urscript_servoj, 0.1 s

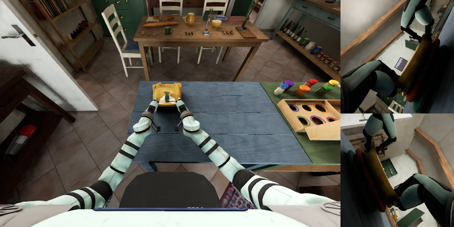R joints 20 12 -34 90 -50 -32 64, 561 -53 866, 80 -1 -60, 55 40 73, 2, tips 13 29 104, 19 43 106, 3 44 106. L joints 12 6 -22 93 -46 -18 46, 557 85 866, 80 -1 -60, -56 35 -75, 2, tips 13 -28 105, 18 -43 106, 3 -43 107. Torso joints 276. Base. Head 0 50. Camera 115 0 1393, 57 0 -82, 0 -100 0
servoj([0.3415, 0.2033, -0.6002, 1.5792, -0.8766, -0.5519, 1.1206]) # right
rq_move(250) # right
set_thumb([0.013, 0.029, 0.104]) # right
set_index([0.019, 0.043, 0.106]) # right
set_middle([0.003, 0.044, 0.106]) # right
servoj([0.2156, 0.0969, -0.3816, 1.6220, -0.7963, -0.3111, 0.7967]) # left
rq_move(248) # left
set_thumb([0.013, -0.028, 0.105]) # left
set_index([0.018, -0.043, 0.106]) # left
set_middle([0.003, -0.043, 0.107]) # left
set_torso([0.276])
set_base([0.000, 0.000, 0.0000])
set_head([0.0008, 0.8719])

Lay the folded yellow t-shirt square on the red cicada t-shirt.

servoj([0.3416, 0.2041, -0.6006, 1.5807, -0.8751, -0.5523, 1.1194]) # right
rq_move(255) # right
set_thumb([0.015, 0.052, 0.094]) # right
set_index([0.017, 0.029, 0.099]) # right
set_middle([0.004, 0.039, 0.101]) # right
servoj([0.2159, 0.0979, -0.3817, 1.6219, -0.7963, -0.3099, 0.7967]) # left
rq_move(255) # left
set_thumb([0.015, -0.053, 0.095]) # left
set_index([0.016, -0.030, 0.100]) # left
set_middle([0.003, -0.038, 0.102]) # left
set_base([0.000, 0.000, 0.0001])
set_head([-0.0009, 0.8723])
